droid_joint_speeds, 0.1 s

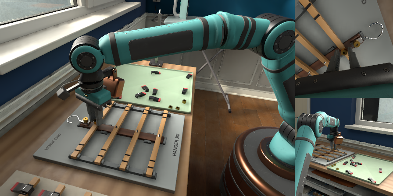R joints -18 35 64 0 81 138, 946 289 52, 0 0 -100, 87 -49 0, 22. Base. Camera 738 764 467, 7 -83 -55, -99 -12 4

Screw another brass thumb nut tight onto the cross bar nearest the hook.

[0.00, 0.00, 0.00, 0.00, 0.00, -2.07, 0.80, 0.000, 0.000, 0.00]
